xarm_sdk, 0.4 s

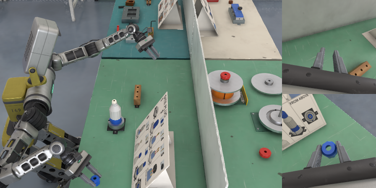R 322 -525 87, 66 -40 -64, -52 -85 0, 37. L 680 212 181, 57 -59 -57, -72 -70 0, 23. Base. Camera 442 -1343 1214, 7 76 -64, 99 -11 -2
right.set_servo_cartesian([322.0, -524.6, 86.6, -179.9, -50.1, -31.3])
right.set_gripper_position(286)
left.set_servo_cartesian([679.9, 212.4, 180.7, -180.0, -55.2, -45.9])
left.set_gripper_position(178)
base.move(0.0, 0.0, 0.0)

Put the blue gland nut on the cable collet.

right.set_servo_cartesian([347.6, -435.8, 143.7, -180.1, -50.0, -5.6])
right.set_gripper_position(180)
left.set_servo_cartesian([680.0, 212.2, 180.5, -180.0, -55.2, -45.9])
base.move(-0.2, 0.0, 0.0)
